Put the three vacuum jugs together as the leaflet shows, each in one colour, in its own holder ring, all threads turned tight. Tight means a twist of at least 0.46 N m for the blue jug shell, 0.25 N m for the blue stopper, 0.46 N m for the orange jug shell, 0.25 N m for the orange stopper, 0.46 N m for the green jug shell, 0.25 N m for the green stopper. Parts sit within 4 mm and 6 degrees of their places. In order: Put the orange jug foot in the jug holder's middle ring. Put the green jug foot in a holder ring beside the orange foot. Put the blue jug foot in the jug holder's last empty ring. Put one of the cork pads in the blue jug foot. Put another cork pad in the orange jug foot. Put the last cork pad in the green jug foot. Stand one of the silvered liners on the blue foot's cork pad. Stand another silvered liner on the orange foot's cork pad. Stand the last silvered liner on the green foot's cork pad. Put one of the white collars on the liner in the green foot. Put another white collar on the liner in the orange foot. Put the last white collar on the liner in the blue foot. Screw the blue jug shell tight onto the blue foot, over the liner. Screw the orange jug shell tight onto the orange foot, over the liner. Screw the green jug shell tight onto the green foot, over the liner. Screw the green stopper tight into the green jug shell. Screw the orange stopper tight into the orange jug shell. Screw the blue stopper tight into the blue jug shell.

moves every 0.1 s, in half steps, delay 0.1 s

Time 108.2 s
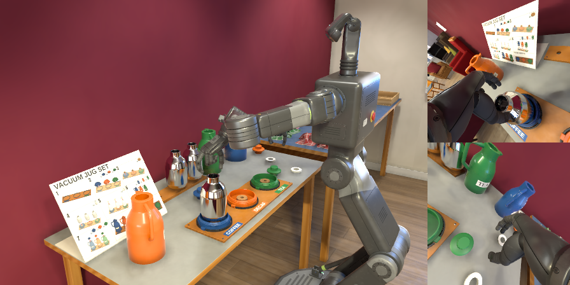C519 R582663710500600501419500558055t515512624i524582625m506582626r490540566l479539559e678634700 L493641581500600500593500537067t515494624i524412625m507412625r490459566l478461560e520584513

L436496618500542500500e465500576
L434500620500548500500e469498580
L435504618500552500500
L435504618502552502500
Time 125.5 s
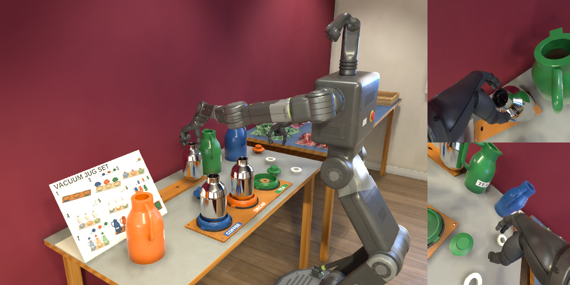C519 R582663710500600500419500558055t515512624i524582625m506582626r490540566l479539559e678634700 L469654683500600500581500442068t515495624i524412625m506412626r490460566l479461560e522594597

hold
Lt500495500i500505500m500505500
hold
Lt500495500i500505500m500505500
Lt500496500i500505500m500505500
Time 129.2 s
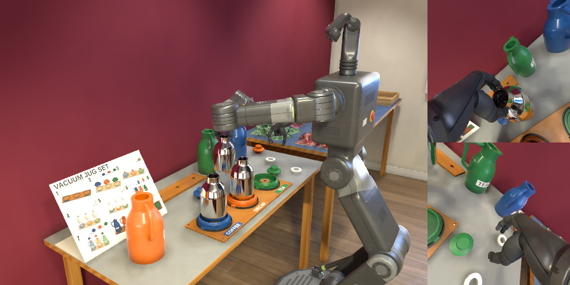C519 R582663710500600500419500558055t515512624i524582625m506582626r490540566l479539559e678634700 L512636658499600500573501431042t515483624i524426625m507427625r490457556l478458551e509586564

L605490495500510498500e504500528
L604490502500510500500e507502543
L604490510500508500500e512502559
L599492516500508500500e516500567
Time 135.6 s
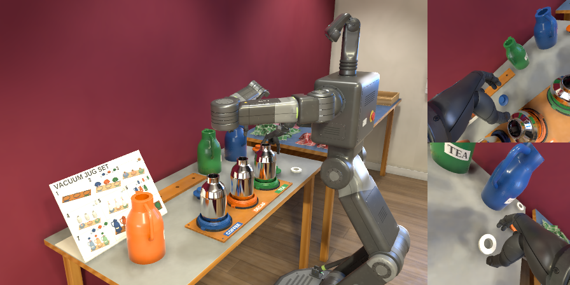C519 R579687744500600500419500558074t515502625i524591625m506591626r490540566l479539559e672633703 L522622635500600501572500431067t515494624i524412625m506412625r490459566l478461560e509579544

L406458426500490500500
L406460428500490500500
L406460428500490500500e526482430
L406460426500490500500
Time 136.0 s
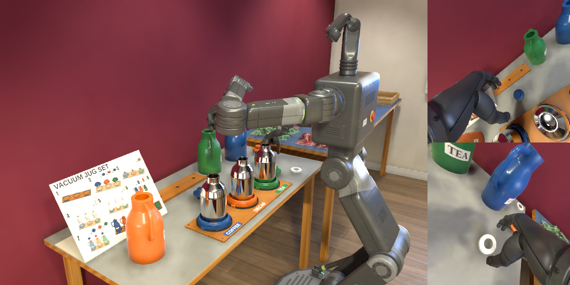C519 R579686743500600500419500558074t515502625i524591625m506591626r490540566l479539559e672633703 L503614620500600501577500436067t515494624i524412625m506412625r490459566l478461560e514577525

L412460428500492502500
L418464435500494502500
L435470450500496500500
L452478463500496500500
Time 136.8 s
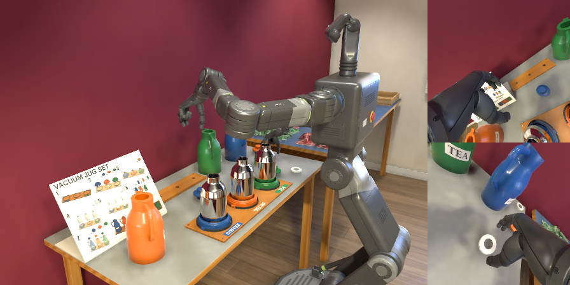C519 R579686743500600500419500558074t515502625i524591625m506591626r490540566l479539559e672634703 L477603600500600501581501441067t515494624i524412625m506412625r490459566l478461560e520574512

hold
L500498500
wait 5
L504498500
hold
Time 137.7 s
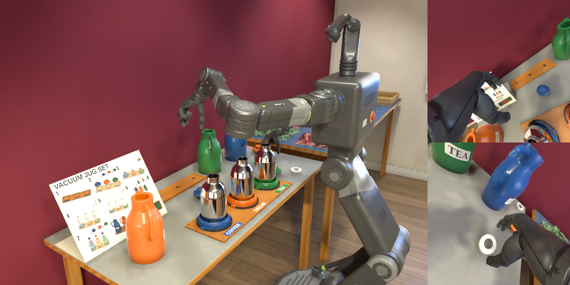C519 R579686743500600500419500558074t515502625i524591625m506591626r490540566l479539559e672634703 L477603600500600501581501442067t515494624i524412625m506412625r490459566l478461560e520574512

L502498500
hold
hold
R500510500
R500522500
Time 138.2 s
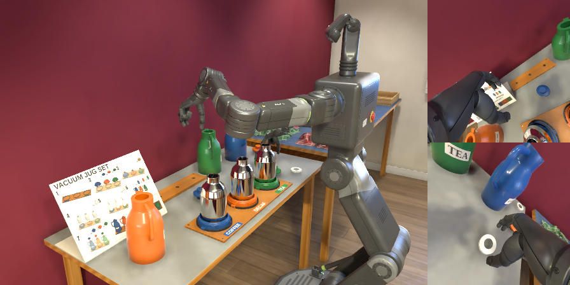C519 R579687743500600500419500558074t515502625i524591625m506591626r490540566l479539559e672634703 L477603600500600501581501442067t515494624i524412625m506412625r490459566l478461560e520574512

R500532502498500500500
R502536504
R500536502
R500534500
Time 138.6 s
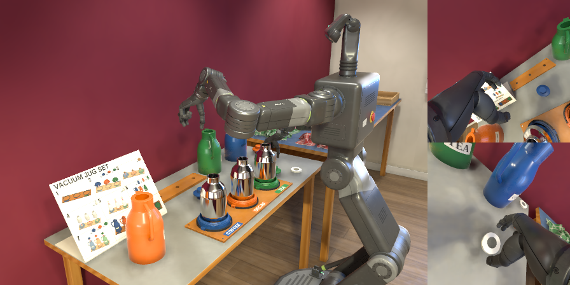C519 R578694744500600499419501558074t515502625i524591625m506591626r490540566l479539559e671635701 L477603600500600501581501442067t515494624i524412625m506412625r490459566l478461560e520574512

R502528500
R502520500
hold
hold
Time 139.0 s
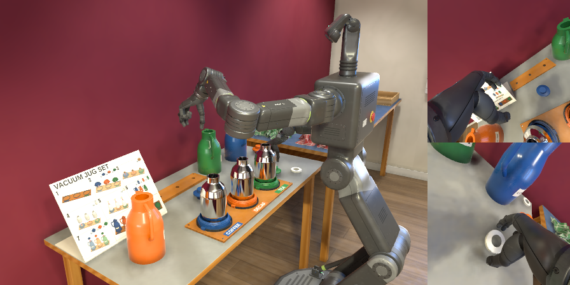C519 R578699744500600499419500558074t515502625i524591625m506591626r490540566l479539559e669637700 L477603600500600501581501442067t515494624i524412625m506412625r490459566l478461560e520574512

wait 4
R500500502
hold
R500498500
hold
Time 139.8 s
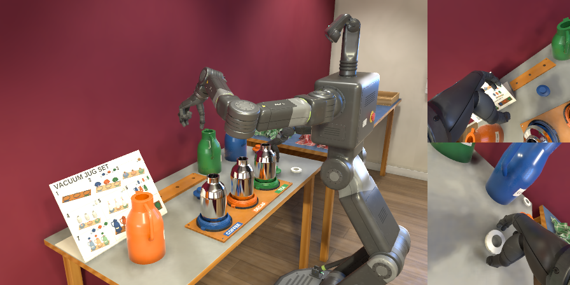C519 R578699744500600500419500558074t515502625i524591625m506591626r490540566l479539559e669637700 L477603600500600501581501442067t515494624i524412625m506412625r490459566l478461560e520574512

hold
Rt500502500i500497500m500497500
Rt500504500i500494500m500495500
Rt500504500
Rt500504500i500495500m500495500
Rt500504500i500495500m500495500
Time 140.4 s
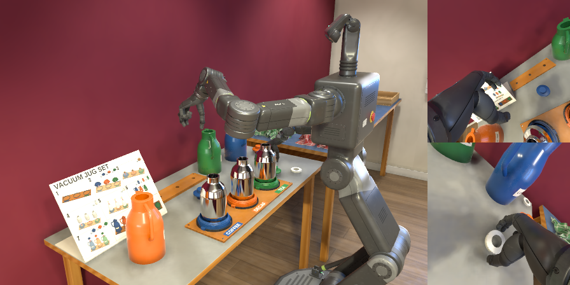C519 R578699744500600500419500558067t515505625i524586625m506587626r490540566l479539559e669637700 L477603600500600501581501442067t515494624i524412625m506412625r490459566l478461560e520574512

Rt500504500i500495500m500495500
Rt500504500i500495500m500495500
Rt500504500i500495500m500494500
Rt500504500i500495500m500494500
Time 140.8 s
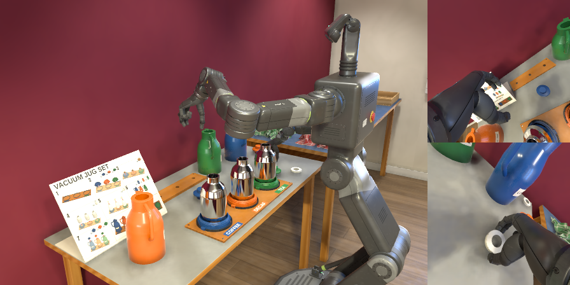C519 R578699744500600500419500558056t515509625i524581625m506581626r490540566l479539559e669637700 L477603600500600501581501442067t515494624i524412625m506412625r490459566l478461560e520574512

Rt500499500i500499500m500494500
Rt500504500i500499500m500499499
Rt500509500i500498500m500498499r500500497l500501498
Ri500497500l501500497
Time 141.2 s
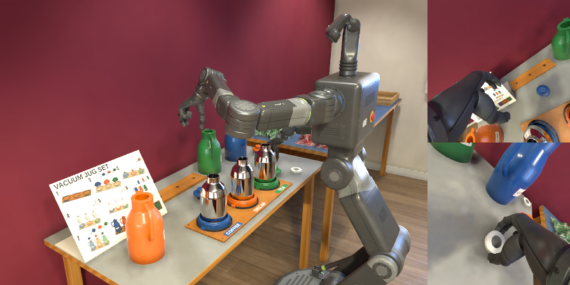C519 R578699744500600500419500558054t515509625i524578625m506577626r490540566l479539559e669637700 L477603600500600501581501442067t515494624i524412625m506412625r490459566l478461560e520574512

Rm500496499l501501497
Ri499496499r500500497l501501498
Rl500500498
Rr500500497l500500498
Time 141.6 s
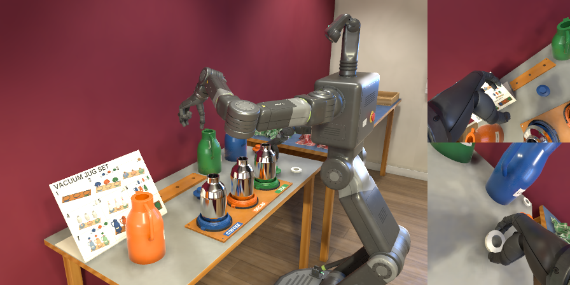C519 R578699744500600500419500558052t515511625i524578625m506578625r491540562l479540556e669637700 L477603600500600501581501442067t515494624i524412625m506412625r490459566l478461560e520574512

hold
R502490500t501508499r499501498l500501498
R502476500
R499456492500498502500
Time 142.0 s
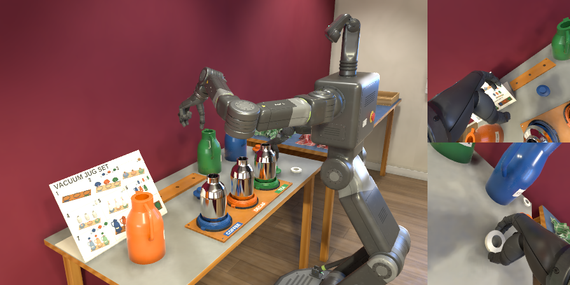C519 R578698744500600500419500558052t515511625i523578625m506578625r490541559l479540553e669637700 L477603600500600501581501442067t515494624i524412625m506412625r490459566l478461560e520574512

R494438474500494500500i500496500r500501499l500501499
R489424453500488500500 L502498500
R484418433500484500500e517476513
R483418419500480500500
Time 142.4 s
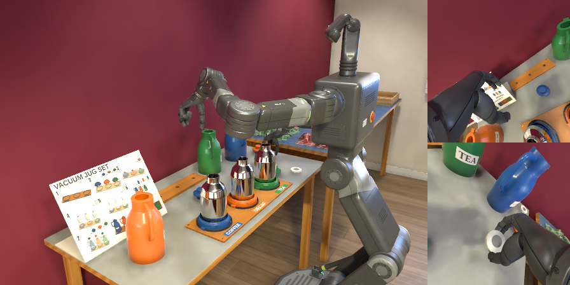C519 R577685737500600500416500554052t515511624i524578625m506578625r490542558l478541552e672635702 L478603600500600501581501442067t515494624i524412625m506412625r490459566l478461560e520574512

R479418413500476500500
R480422411498472500500
R480424411498470500500
R480424411498470500500
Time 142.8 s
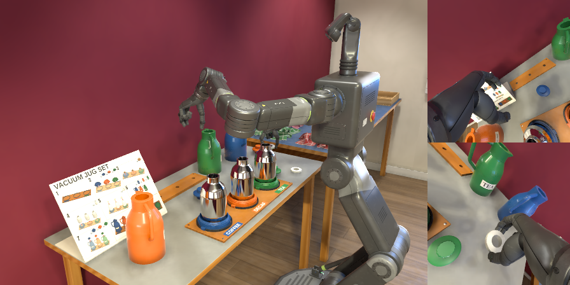C519 R573669719499600500408499538052t515511624i524578625m506578625r490542558l478541552e673631704 L478603600500600501581501442067t515494624i524412625m506412625r490459566l478461560e520574512

R480424411498468500500
R478422410500468500500
R478422408500470500500
R478422408498470500500
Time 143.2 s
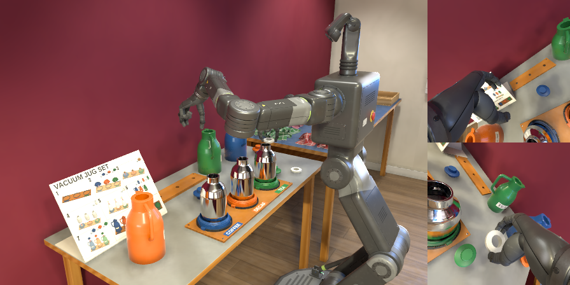C519 R568653701499600500401499517052t515511624i524578625m506578625r490542558l478541552e668629707 L478603600500600501581501442067t515494624i524412625m506412625r490459566l478461560e520574512

R480424411498470500500
R480426411498472500500
R480428409500474500500
R480434411500478500500
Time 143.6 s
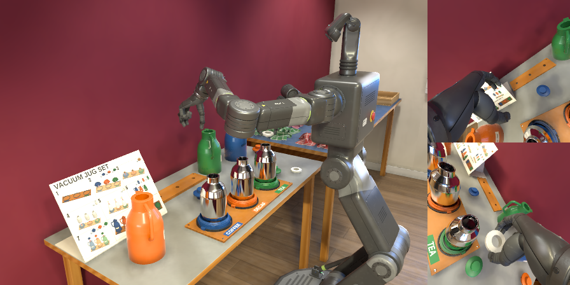C519 R564638682500600500400500497052t515511624i524578625m506578625r490542558l478541552e654628709 L477603600500600501581501442067t515494624i524412625m506412625r490459566l478461560e520574512

R481446417500482500500
R484464431498488500500
R491488453498492500500
R496504474
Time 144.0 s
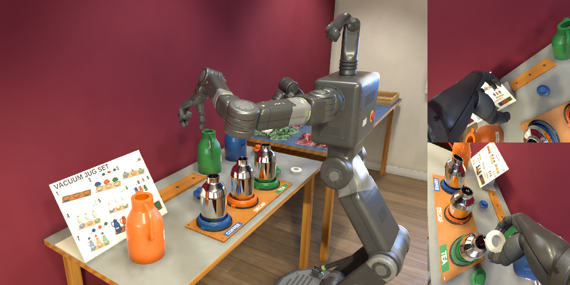C519 R560629666500600500401500485052t515511624i524578625m506578625r490542558l478541552e636627707 L477603600500600501581501442067t515494624i524412625m506412625r490459566l478461560e520574512

hold
Rt499507500r500501499
hold
L502498500
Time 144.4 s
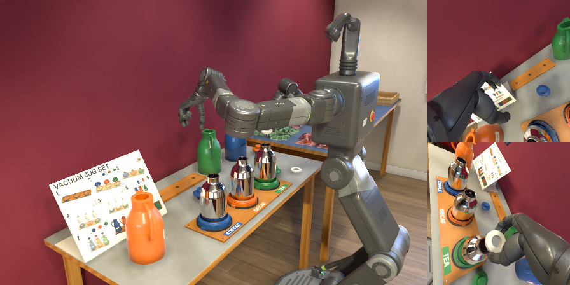C519 R559630664500600500401500484052t515511624i524578625m506578625r490542558l478541552e634628706 L477603600500600501581501442067t515494624i524412625m506412625r490459566l478461560e520574512

R502498500
hold
hold
Rt501508500
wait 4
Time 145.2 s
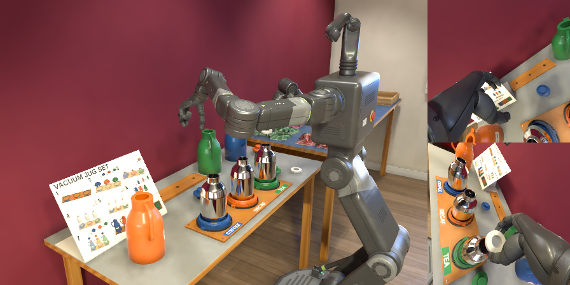C519 R559630664500600500401500484052t514511625i524578625m506578625r490543557l478541552e634628706 L477603600500600501581501442067t515494624i524412625m506412625r490459566l478461560e520574512

R504498502
hold
hold
R504500500
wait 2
R502508502
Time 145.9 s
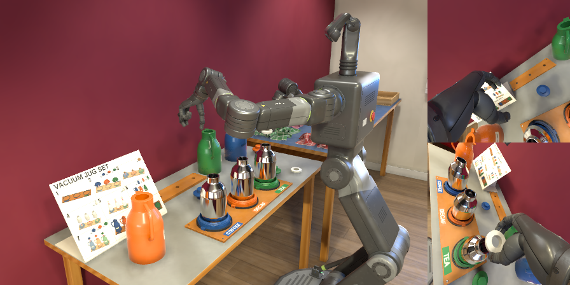C519 R560630664500600500401500484052t514511625i524578625m506578625r490543557l478541552e634628706 L477603600500600501581501442067t515494624i524412625m506412625r490459566l478461560e520574512

R502522502
R502534502
R504538502t502508499
R502542502
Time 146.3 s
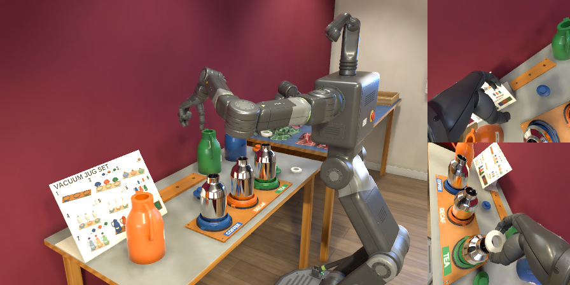C519 R559634664500600499401500484052t514511625i524578625m506578625r490543557l478541552e637630705 L477603600500600501581501442067t515494624i524412625m506412625r490459566l478461560e520574512

R502542500
R502536500
R502530500
R502524502
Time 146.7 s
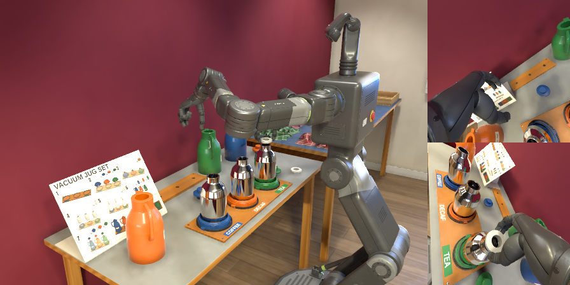C519 R559642664500600500401500484052t516511624i524578625m506578625r490543557l478541552e642633704 L477603600500600501581501442067t515494624i524412625m506412625r490459566l478461560e520574512

R504516502
R504508500
R502502500
hold
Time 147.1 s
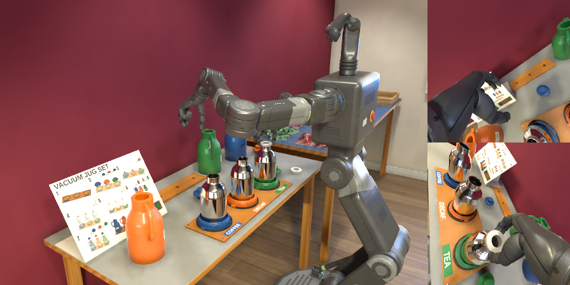C519 R559646664500600500401500484052t516511624i524578625m506578625r490543557l478541552e644634703 L477603600500600501581501442067t515494624i524412625m506412625r490459566l478461560e520574512

Rt499508500m500497500
hold
hold
Rt500504500i500498500m500498500
Rt501500500i500499500m500500499
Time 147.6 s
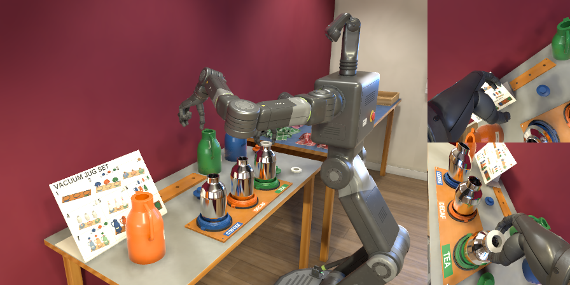C519 R559646664500600500401500484053t515510625i524578625m506578625r490543557l478541552e644634703 L477603600500600501581501442067t515494624i524412625m506412625r490459566l478461560e520574512

Rt501499500i500501500m500501500
Rt501498500i500502500m500502500
Rt500498500i500503500m500503500
Rt500497500i500503500m500503500
Rt500493500i500510500m500510500r500500502l500499502
Rt500493500i500510500m500510500l501497503
Rt500496500r500498506l501498504
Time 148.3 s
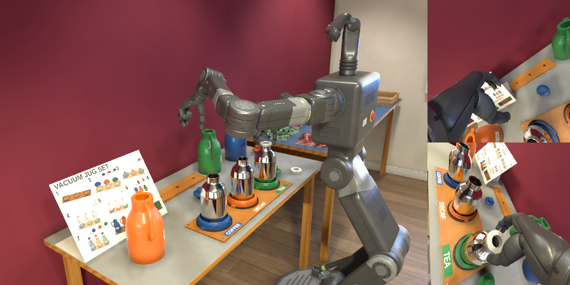C519 R559647664500600500401500484066t516505625i524586626m506586626r490542558l478541553e644634703 L477603600500600501581501442067t515494624i524412625m506412625r490459566l478461560e520574512

Rr500498505l500500502
Rr500500503l500500502
Rr500500502l500500502
Rr500500502l501499503
Rl500500502
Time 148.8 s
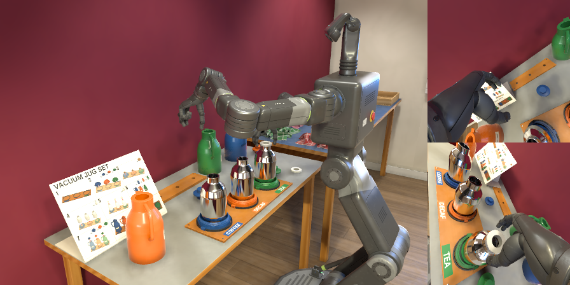C519 R559647664500600500401500484074t515502625i524591625m506591625r490541564l479539558e644634703 L477603600500600501581501442067t515494624i524412625m506412625r490459566l478461560e520574512

Rr500500502l500500502
R502496500
R502480500
R502462504500498500500r500499500
R498452526500494500500
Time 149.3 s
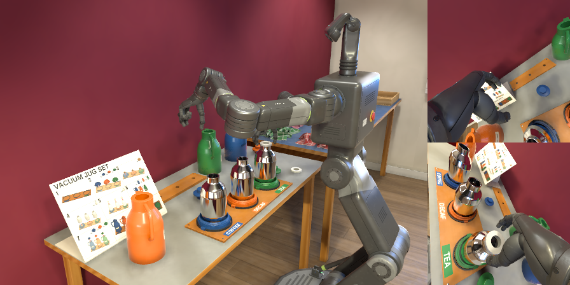C519 R559644664500600500401500484074t515502625i524591625m506591625r490541566l478539560e643634703 L477603600500600501581501442067t515494624i524412625m506412625r490459566l478461560e520574512

R495454552500490500500
R497492584500482500500
R508536601500474500500
R534566598500468500500
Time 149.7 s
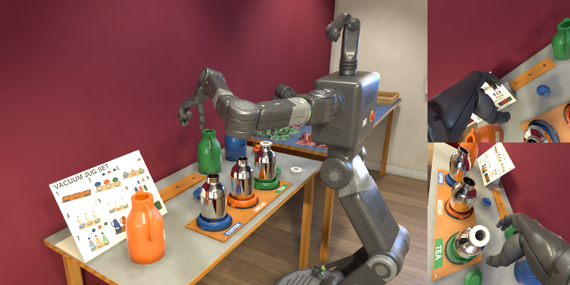C519 R558640676500600500403500474074t515502625i524591625m506591625r490540566l478539560e643628708 L477603600500600501581501442067t515494624i524412625m506412625r490459566l478461560e520574512

R559578582500466500500e598492508
R580582563500462502500e602492500
R591582552500460502500
R595582544500460500500
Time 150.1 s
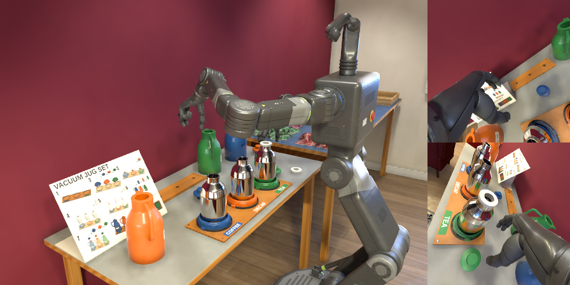C519 R571656692500600500413500451074t515502625i524591625m506591625r490540566l478539560e663626711 L477603600500600501581501442067t515494624i524412625m506412625r490459566l478461560e520574512

R598580538500460500500
R602580534500462500500
R600578530500464500500
R595574526502470500500
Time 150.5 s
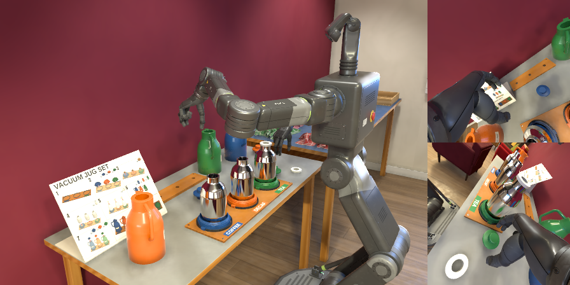C519 R591673700500600499430500429074t515502625i524591625m506591625r490540566l478539560e680621710 L478603600500600501581501442067t515494624i524412625m506412625r490459566l478461560e520574512

R585568523502476500500
R563550518500484500500
R543532513500490498500
R522516505
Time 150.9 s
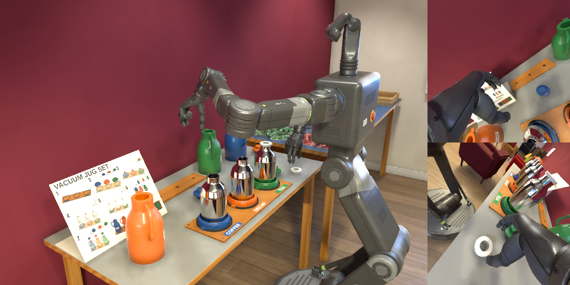C519 R606685704499600500441499419074t515502625i524591625m506591625r490540566l478539560e689617708 L478603600500600501581501442067t515494624i524412625m506412625r490459566l478461560e520574512

hold
R500498500500500500500
hold
R500498500
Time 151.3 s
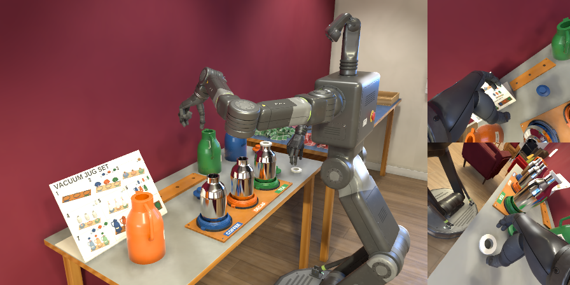C519 R608687705500600500442500419074t515502625i524591625m506591625r490540566l478539560e690617708 L478603600500600501581501442067t515494624i524412625m506412625r490459566l478461560e520574512

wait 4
R498500500
hold
hold
hold
R498508498
R498520498
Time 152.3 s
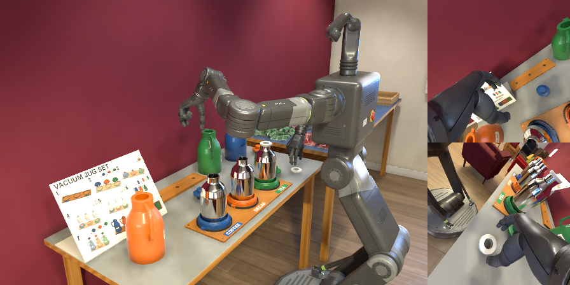C519 R608687705500600500442500419074t515502625i524591625m506591625r490540566l478539560e690617708 L478603600500600501581501442067t515494624i524412625m506412625r490459566l478461560e520574512

R498532498
R498536500
R498536500
R498532500
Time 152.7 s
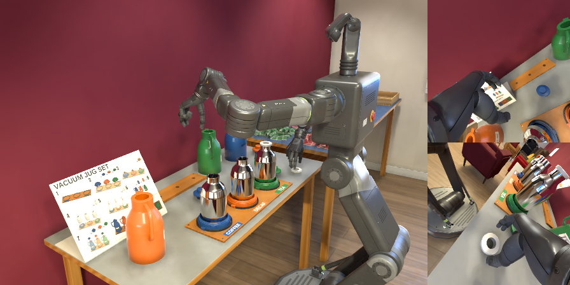C519 R607693705500600500442500419074t515502625i524591625m506591625r490540566l478539560e688620707 L478603600500600501581501442067t515494624i524412625m506412625r490459566l478461560e520574512

R500526500
R500520500
R500510500
hold
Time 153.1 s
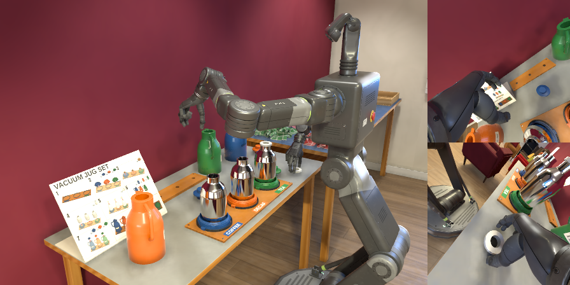C519 R607699705500600500442500419074t515502625i524591625m506591625r490540566l478539560e687624705 L478603600500600501581501442067t515494624i524412625m506412625r490459566l478461560e520574512

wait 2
Rt500504500i500495500m500495500
hold
Rt500504500i500495500m500495500
Rt499504500i500495500m500495500
